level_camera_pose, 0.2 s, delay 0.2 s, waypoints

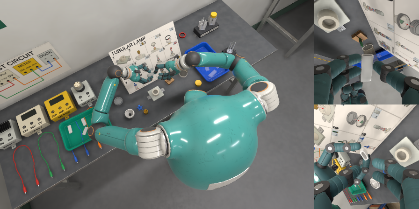R -34 881 555, -71 69 12, 67 72 -20, 17, tips 0 -18 145, 12 17 146, -12 17 146. L -88 916 574, 66 67 34, -15 -33 93, 18, tips 0 19 145, 12 -17 146, -12 -17 146. Base. Camera 1074, -4 92 39, 100 5 0
R492720389429569512567572480017t500500500i500500500m500500500 L478729393566567534485467593018t500500500i500500500m500500500 B500500500

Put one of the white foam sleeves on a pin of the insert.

R491721390429569512567572480018t500499500i500501500m500501500
